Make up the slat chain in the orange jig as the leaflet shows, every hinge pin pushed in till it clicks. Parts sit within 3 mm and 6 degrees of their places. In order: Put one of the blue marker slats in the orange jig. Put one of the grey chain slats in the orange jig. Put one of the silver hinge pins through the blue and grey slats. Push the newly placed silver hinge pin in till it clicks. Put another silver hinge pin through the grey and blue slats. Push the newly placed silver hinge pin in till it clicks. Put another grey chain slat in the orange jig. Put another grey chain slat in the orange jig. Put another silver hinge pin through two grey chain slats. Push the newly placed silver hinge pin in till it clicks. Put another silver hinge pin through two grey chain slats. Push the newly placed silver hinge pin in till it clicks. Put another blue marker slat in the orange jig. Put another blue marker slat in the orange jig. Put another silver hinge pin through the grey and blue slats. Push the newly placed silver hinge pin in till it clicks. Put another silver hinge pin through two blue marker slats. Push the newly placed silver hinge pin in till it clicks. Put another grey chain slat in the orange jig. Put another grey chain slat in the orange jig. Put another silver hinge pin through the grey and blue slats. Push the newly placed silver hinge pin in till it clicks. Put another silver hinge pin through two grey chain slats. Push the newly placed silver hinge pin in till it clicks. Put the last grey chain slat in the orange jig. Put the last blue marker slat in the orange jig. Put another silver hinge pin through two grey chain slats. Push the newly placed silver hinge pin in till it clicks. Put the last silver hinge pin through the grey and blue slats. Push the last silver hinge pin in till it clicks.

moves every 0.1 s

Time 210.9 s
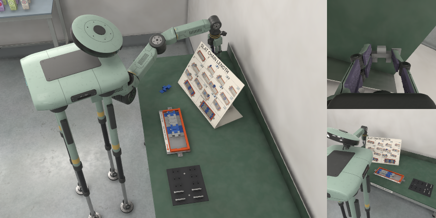C546 R580847704513599508453499588042e490805673

R442498493499537501500
R438499491499540501500
R438500488499541501500
R437501486499542501500
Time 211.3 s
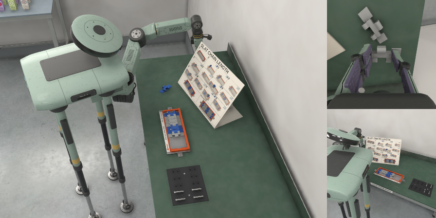C546 R554847700515599500510498600042e460803685

R438501483498541501500
R439501480499542501500
R440500476499542501500
R441500472499542502500
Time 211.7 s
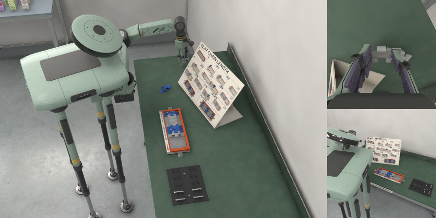C546 R528847691512599492565498576042e436807688

R445500467499542502500
R448501462499542501500
R454501456499542501500e467501493
R459500450499542501500e475499493
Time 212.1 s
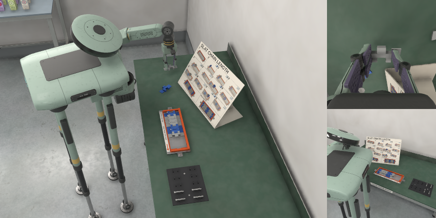C546 R507847674505599487597499525042e419812687

R467499446499542501500e484492492
R473501442499542501500e494493495
R481500439499541501500e510497502
R488500437499542501500e526503509
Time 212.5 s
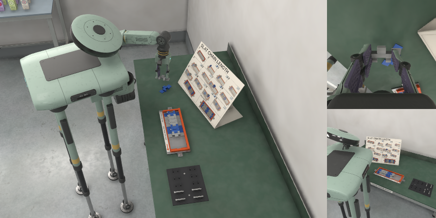C546 R497847652497599487596499471042e415809685

R495500437499542501500e541500511
R499500437499541501500e553496509
R503500438499540501500e564492505
R506500440499539501500e574496502
